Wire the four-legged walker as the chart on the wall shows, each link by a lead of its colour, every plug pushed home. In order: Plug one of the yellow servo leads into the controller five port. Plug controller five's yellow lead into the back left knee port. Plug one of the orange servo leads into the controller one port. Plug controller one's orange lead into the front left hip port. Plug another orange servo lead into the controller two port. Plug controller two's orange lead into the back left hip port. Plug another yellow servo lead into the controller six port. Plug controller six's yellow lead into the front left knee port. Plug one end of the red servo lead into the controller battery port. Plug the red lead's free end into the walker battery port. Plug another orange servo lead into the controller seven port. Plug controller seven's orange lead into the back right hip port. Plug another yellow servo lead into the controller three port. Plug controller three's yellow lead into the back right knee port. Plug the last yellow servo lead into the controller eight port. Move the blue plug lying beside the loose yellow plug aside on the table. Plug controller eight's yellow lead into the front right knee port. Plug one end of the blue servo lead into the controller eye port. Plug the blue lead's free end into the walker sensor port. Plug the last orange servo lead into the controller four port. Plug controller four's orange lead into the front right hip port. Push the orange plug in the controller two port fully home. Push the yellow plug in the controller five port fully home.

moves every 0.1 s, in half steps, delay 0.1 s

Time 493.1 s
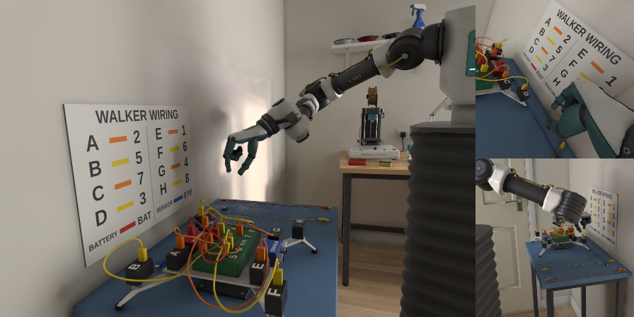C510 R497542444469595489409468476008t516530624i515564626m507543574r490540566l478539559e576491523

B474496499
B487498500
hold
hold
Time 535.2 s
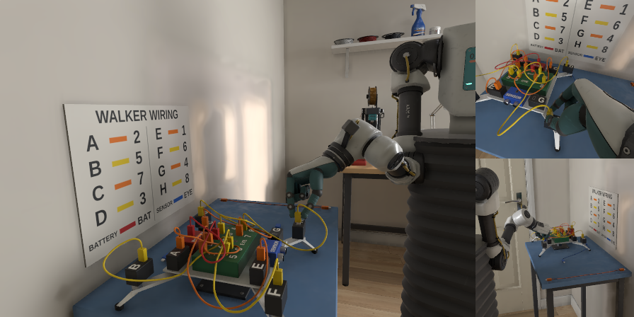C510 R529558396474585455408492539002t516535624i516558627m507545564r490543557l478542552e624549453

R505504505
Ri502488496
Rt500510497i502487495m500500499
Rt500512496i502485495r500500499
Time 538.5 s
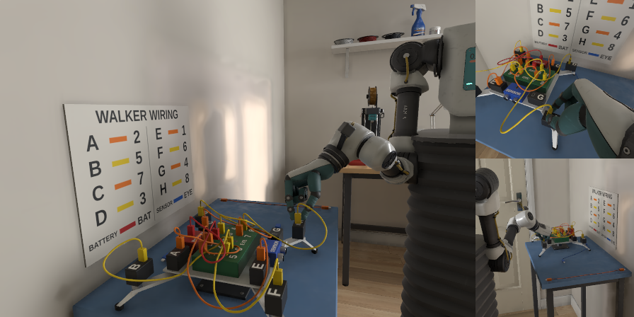C510 R529560397479585452406495533000t517536624i516557626m507545563r490543556l478542551e623549457

R504520498502496498500
R503522496
hold
Rt502532484i507463479
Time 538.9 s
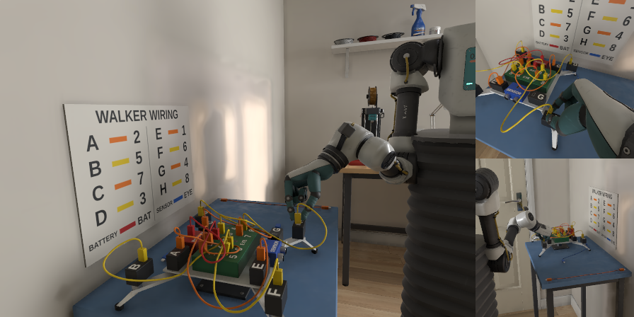C510 R529560397479585451405494531000t517537623i516557626m507545563r490543556l478542551e623550458

hold
hold
R504518498
hold
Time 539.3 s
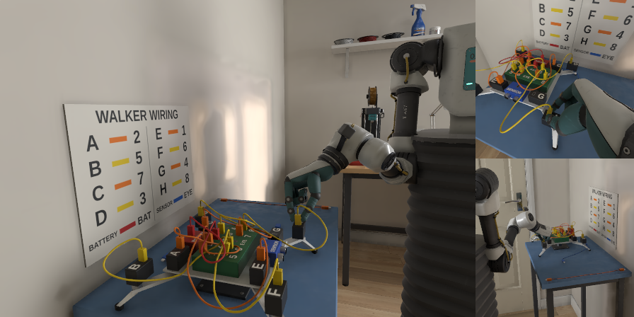C510 R529561397479585452405494531000t518536623i516557626m507545563r490543556l478542551e623550458

R504518500502498496500
hold
hold
R504510498504500498500t501525489i505471486
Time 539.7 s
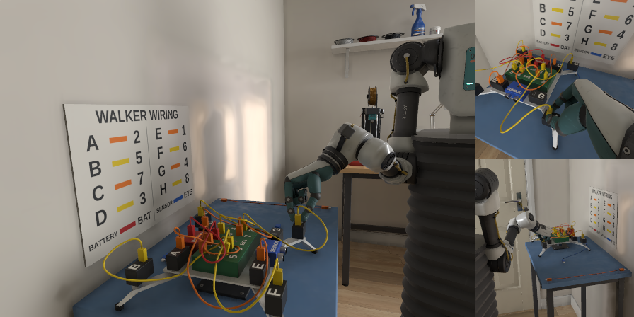C510 R529561397480585451405495530000t518536624i516557626m507545563r490543556l478542551e623550459

R502502498t500509498i501490497
R502500498t500499500i500501500
R502498500t500497500i500503500
R504490503t500496499i500505499
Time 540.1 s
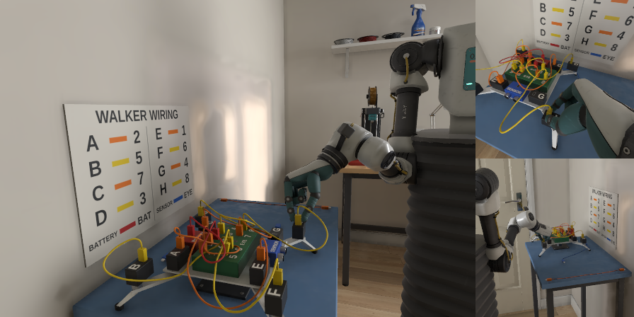C510 R529561397480586452405495530002t518534624i516558627m507545563r490543556l478542551e622550458

R503476508504500500500t498494500i499507499m500498503r500499502l500498504
R504464520516498496500t498496500i499505499m500499503r500498506l500499503
R506460530529496492500t498499501i499502500m500499507r500500505l501498506
R506468536537494491500i500499500m500501505r500499503l501499504
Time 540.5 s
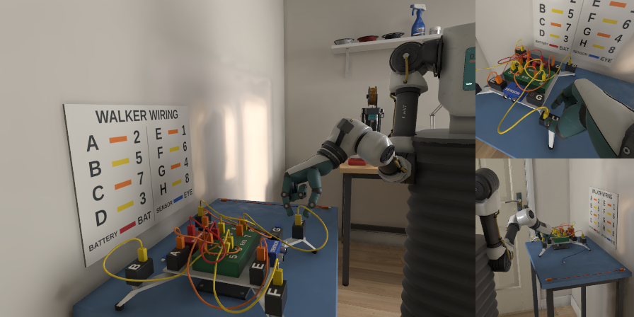C510 R530558399482588456405495530010t516529624i516565626m507544565r490541559l478540554e621549458

R504480536539494491500m500500503r500500502l500500503
R502490536539496489500i500499500m500500502r500500502l500500502
R502494534537496489500m500500502r500500502
R502498532537496491500m500500502r500500502
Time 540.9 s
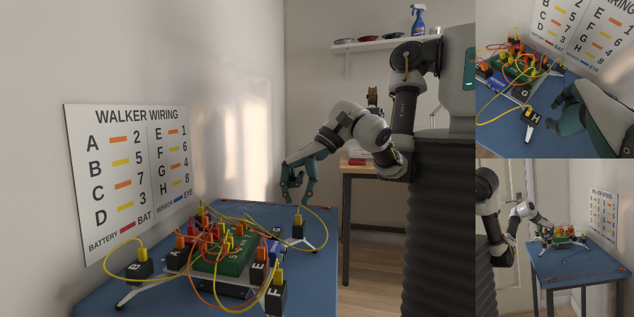C510 R530554407489597479403494525009t515529625i516564626m507544570r490541563l478539558e616547454

R504500530539496491500m499500502r500500502l501500501
R501502528539496491500m499500502r500500502
R501504526537496491500m500500502r500499501
R499508528537496491500
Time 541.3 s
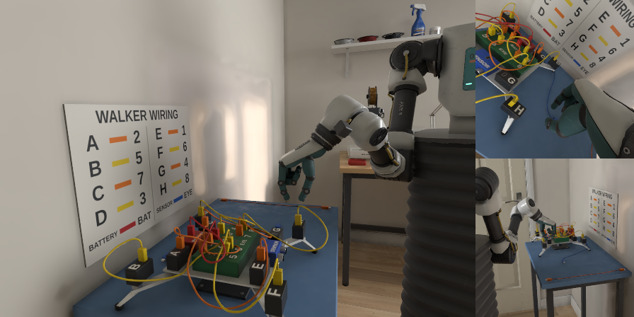C510 R531554415496600505402495521009t515530625i515564626m506543573r490541565l479539559e612545450

R499508526539496491500m500500501
R499510526539494491500
R497510527537494493500
R493514527537494493500
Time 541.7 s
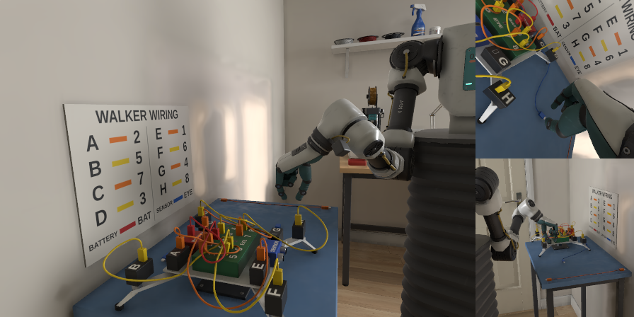C510 R530556421501595531401496516009t515530625i515564626m506543574r490540566l479539560e610543448

R491516525537496493500
R485522524539494493500
R480526519537494493500
R477534511537494493500
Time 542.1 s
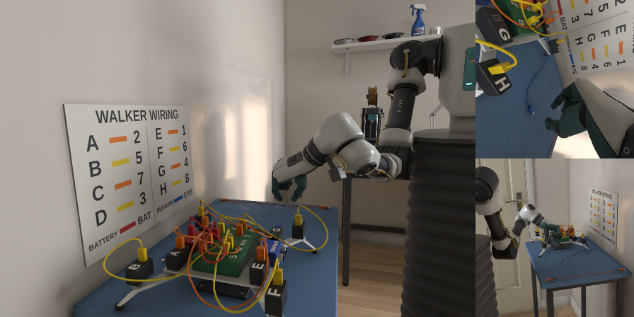C510 R528560427504583555401497511009t515530625i515564626m506543574r490540566l479539559e608542447

R478538505534496494500
R486538502524496495500
R492530499512498499500
R500516500
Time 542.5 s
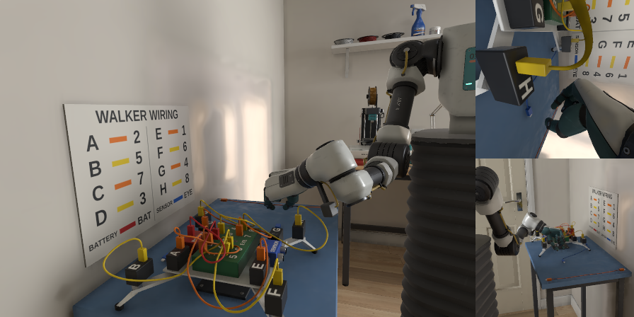C510 R523568429506567574400500508009t515530625i515564626m506543574r490540566l479539560e604539444

R502504500500500500500
hold
hold
hold
R503522512502498502500
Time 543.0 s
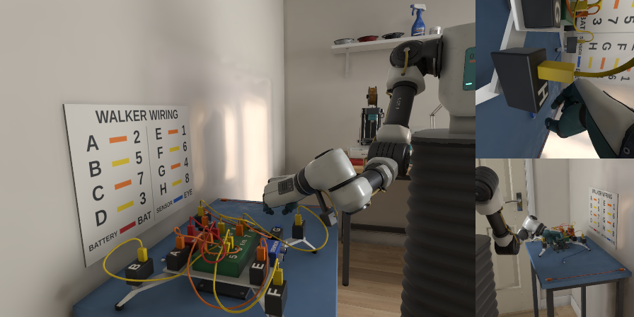C510 R523570429506567574400500508009t515530625i515564626m506543574r490540566l479539559e604539444

R503548522
R505556526502498500500
R502540516
R503528510
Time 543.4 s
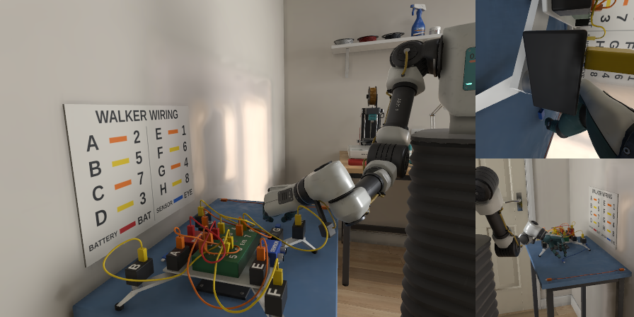C510 R523578433505566575400500507009t515530625i515564626m506543574r490540566l479539559e605541447

R503518506
hold
hold
R502502502t501506500i501494500
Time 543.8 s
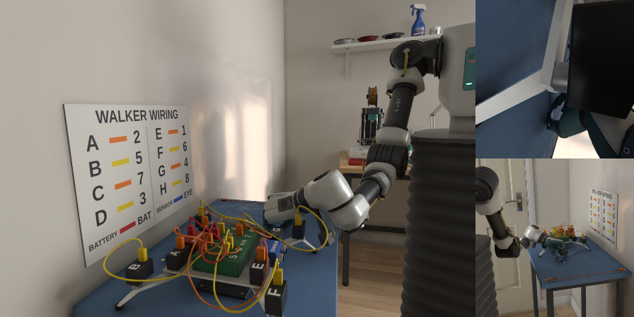C510 R523582434505566575400500506009t514530625i515564626m506543574r490540566l479539559e605541448

hold
Rt501506500i501493500
Rt500506499i501492499
Rt500504500
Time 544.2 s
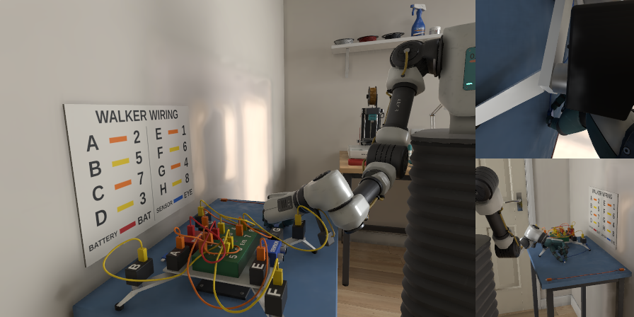C510 R523582434504566575400499506003t515534625i515561627m506543574r490540566l479539559e605541448

Rt501506498i502490497m500500499
Rt502512496i503485495m500500497r500500497l500500498
Rt502516494i503480493
Ri503481493m500500497r500500497l501500497
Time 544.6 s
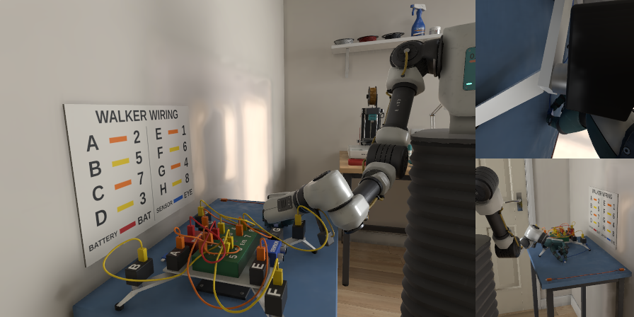C510 R522582434504566575400499506000t515537624i515560626m506544572r490540564l479539558e605541448

Rt502516495i504480493m500500497r500500497
Rm500500497r500500497l501501498
Rm500500497r500500497l500500498
hold
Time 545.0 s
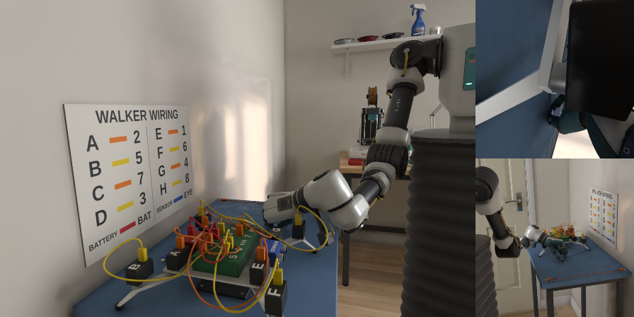C510 R522581434504566575400499506000t514537624i517560627m506544569r490540561l479539556e605541448

Rm500500497r500501497l500500498
R506500499
R506486501t504515494m500500497l500501498
R503462506500498498500
